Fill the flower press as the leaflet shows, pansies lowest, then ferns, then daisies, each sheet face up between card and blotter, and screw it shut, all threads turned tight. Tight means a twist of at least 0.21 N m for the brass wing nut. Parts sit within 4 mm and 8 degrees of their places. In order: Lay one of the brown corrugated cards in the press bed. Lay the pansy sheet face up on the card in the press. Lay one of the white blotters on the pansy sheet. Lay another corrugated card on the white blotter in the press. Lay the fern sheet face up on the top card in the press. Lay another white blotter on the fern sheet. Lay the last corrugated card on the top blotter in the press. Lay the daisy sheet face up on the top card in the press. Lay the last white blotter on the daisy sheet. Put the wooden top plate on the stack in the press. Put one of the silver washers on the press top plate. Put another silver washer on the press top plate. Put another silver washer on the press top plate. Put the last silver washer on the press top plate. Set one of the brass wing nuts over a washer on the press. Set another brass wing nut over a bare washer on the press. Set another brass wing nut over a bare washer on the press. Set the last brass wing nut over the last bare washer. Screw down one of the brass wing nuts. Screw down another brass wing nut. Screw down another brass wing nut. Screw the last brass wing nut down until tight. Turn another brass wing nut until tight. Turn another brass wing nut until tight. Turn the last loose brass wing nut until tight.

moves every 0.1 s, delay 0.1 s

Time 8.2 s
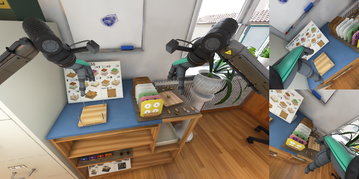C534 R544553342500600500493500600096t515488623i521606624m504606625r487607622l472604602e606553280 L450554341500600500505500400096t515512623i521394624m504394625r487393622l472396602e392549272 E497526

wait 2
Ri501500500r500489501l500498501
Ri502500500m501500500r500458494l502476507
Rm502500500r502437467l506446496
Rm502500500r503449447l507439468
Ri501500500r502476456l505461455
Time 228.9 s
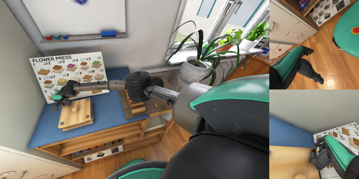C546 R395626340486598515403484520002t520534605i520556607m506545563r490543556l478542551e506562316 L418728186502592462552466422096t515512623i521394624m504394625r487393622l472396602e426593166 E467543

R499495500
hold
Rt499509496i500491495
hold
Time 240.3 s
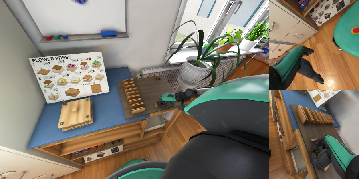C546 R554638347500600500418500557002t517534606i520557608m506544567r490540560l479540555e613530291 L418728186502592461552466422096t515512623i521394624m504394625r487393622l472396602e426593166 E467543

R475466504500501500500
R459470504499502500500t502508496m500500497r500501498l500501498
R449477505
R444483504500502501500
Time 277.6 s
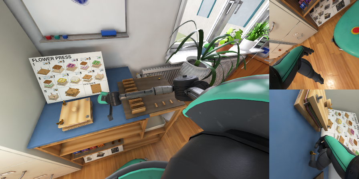C546 R455639356507583555401500512014t517526606i517567608m507543574r490540566l479539560e557570324 L418728186502592461552466422096t515512623i521394624m504394625r487393622l472396602e426593166 E467543

R500499500
R500492500
R500486500498501500500
R501488502493503502500
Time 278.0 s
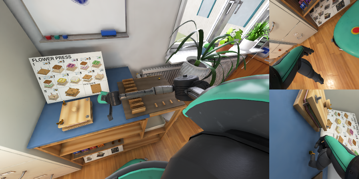C546 R455637356507583556401500512014t517526606i517567608m507543574r490540566l479539560e557570324 L418728186502592461552466422096t515512623i521394624m504394625r487393622l472396602e426593166 E467543

R502494504487505503500
R502497506484507504500
R501498505482508505500
R502500504481508505500
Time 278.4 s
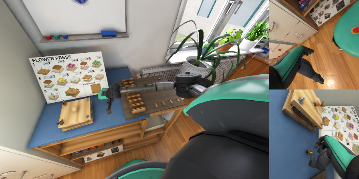C546 R456635356507592540402498520014t517526606i517567608m507543574r490540566l479539560e558567325 L418728186502592461552466422096t515512623i521394624m504394625r487393622l472396602e426593166 E467543

R502500505481508505500
R503500505482507505500
R503501505482507505500
R502502504485506504500
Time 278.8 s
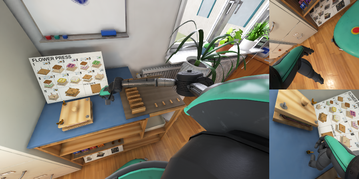C546 R457635357503599514405498530014t517526606i517567608m507543574r490540566l479539560e559566326 L418728186502592461552466422096t515512623i521394624m504394625r487393622l472396602e426593166 E467543

R502504503489505503500
hold
R501501501498501500500
hold
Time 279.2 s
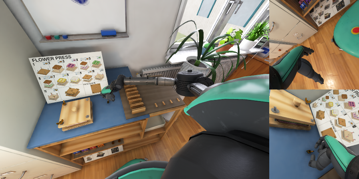C546 R457636358500600501407499536014t517526606i517567608m507543574r490540566l479539560e559566326 L418728186502592461552466422096t515512623i521394624m504394625r487393622l472396602e426593166 E467543

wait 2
R499500499500499500500
R499501499500498500500
R500501499500497500500
R500502499500497500500
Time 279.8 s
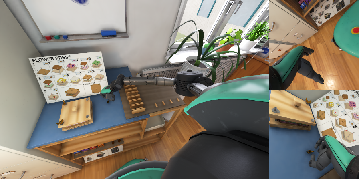C546 R457636358500600500406500535014t517526606i517567608m507543574r490540566l479539560e558566326 L418728186502592461552466422096t515512623i521394624m504394625r487393622l472396602e426593166 E467543

R500501499500497500500
R500501499500497500500
R500501499500497500500
R500502499500496500500
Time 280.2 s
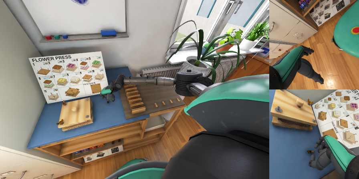C546 R457637357500600501405500531014t517526606i517567608m507543574r490540566l479539560e558566326 L418728186502592461552466422096t515512623i521394624m504394625r487393622l472396602e426593166 E467543

R499501499500496500500
R499501499499497500500
R499501499499497500500
R500501499500497500500
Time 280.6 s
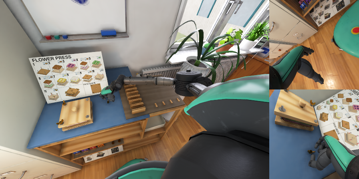C546 R457638357500600500403500526014t517526606i517567608m507543574r490540566l479539560e557566326 L418728186502592461552466422096t515512623i521394624m504394625r487393622l472396602e426593166 E467543

R500501499500497500500
R500501499500497500500
R499501499500497500500
R499501499500496500500
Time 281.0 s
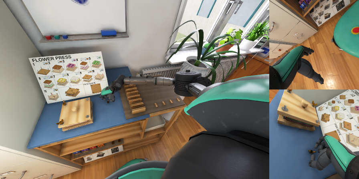C546 R457638357500600500402500522014t517526606i517567608m507543574r490540566l479539560e557566326 L418728186502592461552466422096t515512623i521394624m504394625r487393622l472396602e426593166 E467543

R500501499500496500500e498497502
R500501499500497500500
R500501500500497500500
R500501499500497500500
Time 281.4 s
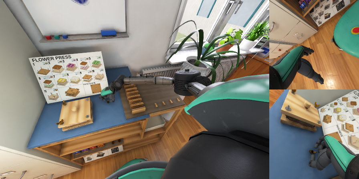C546 R456639356500600500401500517014t517526606i517567608m507543574r490540566l479539560e556565327 L418728186502592461552466422096t515512623i521394624m504394625r487393622l472396602e426593166 E467543

R500502499500497500500
R500502499500497500500
R500503499500497500500
R499504499
